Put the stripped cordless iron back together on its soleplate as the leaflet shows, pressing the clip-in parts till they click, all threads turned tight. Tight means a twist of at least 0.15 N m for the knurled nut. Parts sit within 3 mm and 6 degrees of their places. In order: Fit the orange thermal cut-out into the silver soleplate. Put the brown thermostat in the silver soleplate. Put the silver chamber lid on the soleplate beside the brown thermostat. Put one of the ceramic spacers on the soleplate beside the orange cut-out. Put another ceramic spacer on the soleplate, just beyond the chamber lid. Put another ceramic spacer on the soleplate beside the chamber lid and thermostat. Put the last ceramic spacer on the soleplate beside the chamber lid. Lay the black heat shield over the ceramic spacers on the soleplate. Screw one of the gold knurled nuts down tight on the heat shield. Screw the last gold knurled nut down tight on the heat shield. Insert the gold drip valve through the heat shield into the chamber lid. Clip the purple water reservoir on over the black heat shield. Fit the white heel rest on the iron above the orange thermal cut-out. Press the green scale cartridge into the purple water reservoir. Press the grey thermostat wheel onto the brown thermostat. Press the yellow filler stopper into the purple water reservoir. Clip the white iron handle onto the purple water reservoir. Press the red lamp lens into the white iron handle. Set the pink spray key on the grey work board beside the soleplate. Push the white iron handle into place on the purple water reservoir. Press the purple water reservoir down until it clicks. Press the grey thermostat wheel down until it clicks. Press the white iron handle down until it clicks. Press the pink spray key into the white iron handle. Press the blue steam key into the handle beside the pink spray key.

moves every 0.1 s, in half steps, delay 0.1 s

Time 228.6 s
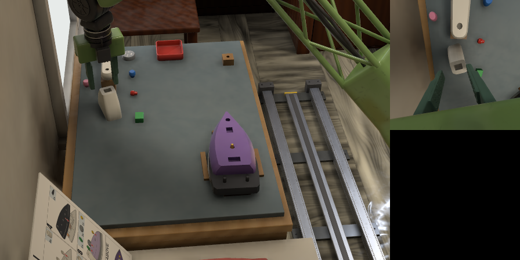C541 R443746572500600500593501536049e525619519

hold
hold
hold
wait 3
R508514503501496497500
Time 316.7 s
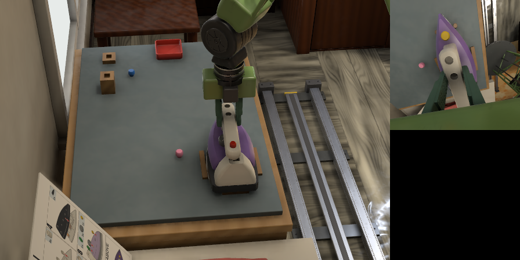C541 R519741528501600498600499505031e568579494

R503498501501498502500
hold
hold
R502498499
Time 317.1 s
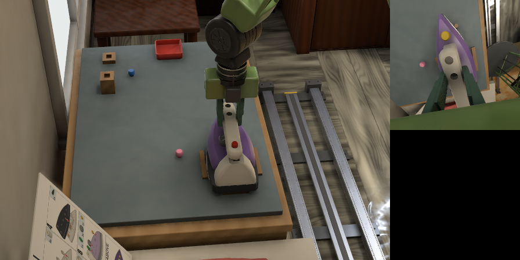C541 R519741528499600499600501506031e568578494

hold
hold
hold
hold
R504500498500498496500
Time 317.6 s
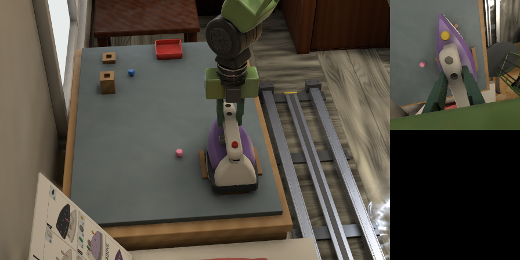C541 R519741528499600499600501506031e568578494

R504500500500496496500
hold
hold
hold
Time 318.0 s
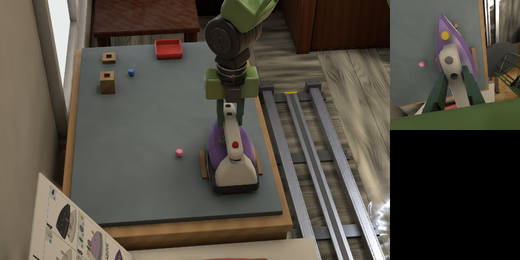C541 R519741527500600498600500507031e568578494

R504498500
R504498500501496497500
R504498500500494496500
R504498500500494496500
R506498499500492496500
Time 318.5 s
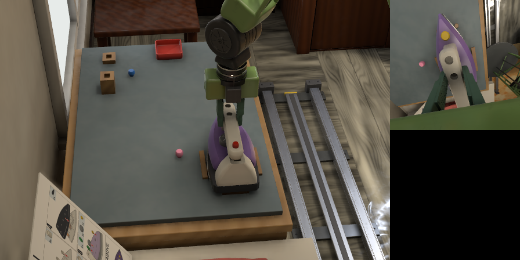C541 R519741527500600499600500507031e568578494

hold
R506498499500490496500
hold
hold
hold
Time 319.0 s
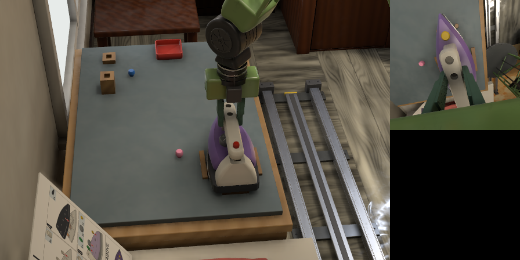C541 R519741527500600499600500508031e568578494

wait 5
R504500500498492496500
R503500501498494496500
R503500501498496496500
R501500502499498498500
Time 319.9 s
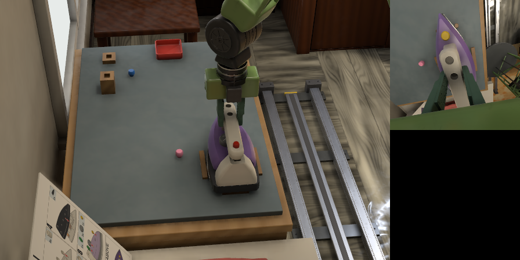C541 R519741527500600498600500508031e568578494

R500502500499500498500
R500502500499502498500
R498500501
R498500501500504500500
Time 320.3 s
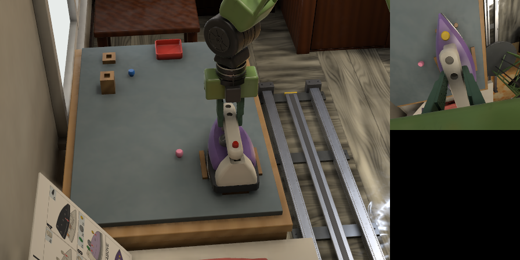C541 R519741528501600497600499507031e567579495

R498502501498506501500
R498502501
R498500501500502500500
hold
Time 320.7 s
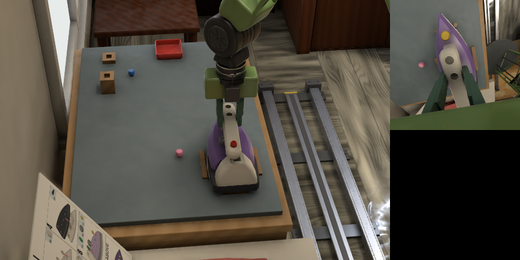C541 R519742528501600495600499505031e567579495

hold
R498500501501502502517
hold
hold
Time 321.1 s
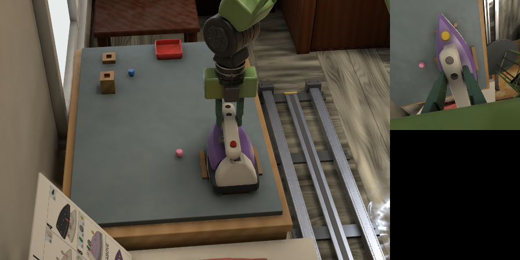C541 R519742528500600496600500504045e567579495

R500500500500500500500
R501500497
R500502489
R498506479503500501500
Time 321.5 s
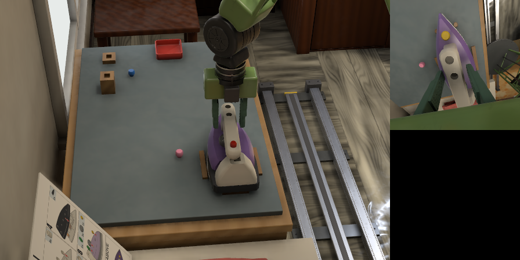C541 R519742527500600496600500504049e567579495

R498508475
R498510475503500501500
R498514481502502499500
R499520487
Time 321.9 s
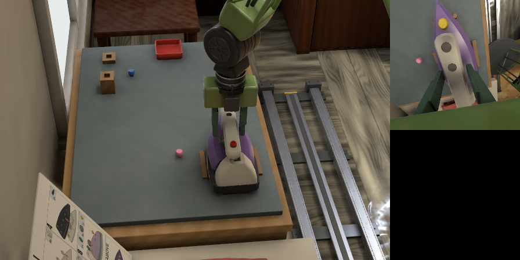C541 R518744521500600498600500504049e565579492

R500524496499500498500
R499522498
R500514500499500498500
R500504500499500498497
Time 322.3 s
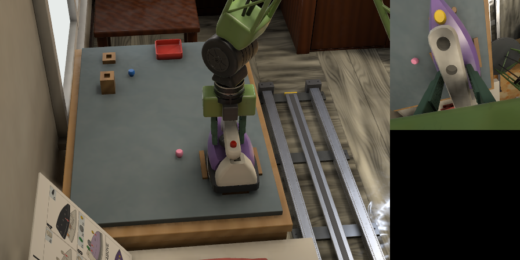C541 R518749521501600497600499504049e561582494

R503500501
R504500500500500500494
R504500500501500497500
R504500500501500497496
